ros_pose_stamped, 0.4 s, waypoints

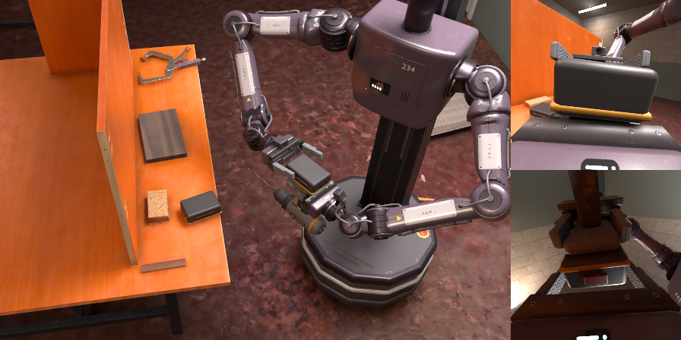R 409 -102 277, 20 96 19, -98 20 0, 102. L 405 -117 207, -21 -97 12, -98 21 0, 62. Camera 1380 408 1423, -56 -39 -73, -58 81 1
right_pose: {position: {x: 0.4089, y: -0.1020, z: 0.2767}, orientation: {x: -0.399, y: 0.494, z: 0.488, w: 0.599}}
right_gripper: {position: 0.1018}
left_pose: {position: {x: 0.4054, y: -0.1172, z: 0.2067}, orientation: {x: 0.419, y: -0.515, z: 0.469, w: 0.582}}
left_gripper: {position: 0.0622}

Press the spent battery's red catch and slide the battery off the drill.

right_pose: {position: {x: 0.4096, y: -0.0978, z: 0.2766}, orientation: {x: -0.400, y: 0.495, z: 0.488, w: 0.598}}
left_pose: {position: {x: 0.4054, y: -0.1174, z: 0.2098}, orientation: {x: 0.419, y: -0.515, z: 0.469, w: 0.582}}
left_gripper: {position: 0.0517}
